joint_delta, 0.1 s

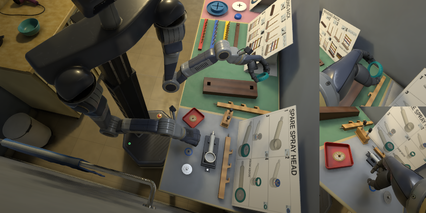R joints -35 4 1 105 7 -73 -11, 378 38 63, -1 0 -100, 70 71 0, 9, tips 15 30 124, 16 64 125, 6 43 74, -10 40 66, -21 39 60. L joints -28 11 70 124 -4 -68 55, 437 448 232, 76 -6 -64, -8 -100 0, 52, tips 15 -13 124, 24 -79 126, 7 -80 125, -10 -43 56, -22 -42 51. Torso joints 696. Base. Camera 531 -224 1009, -37 26 -89, 69 72 -8

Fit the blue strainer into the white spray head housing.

R517488515505446513574500t500500500i500500500m500500500r500501500l501500500 L500500500500500500500485t501481497i498510499m500509498r500501500l501501500 B500500500
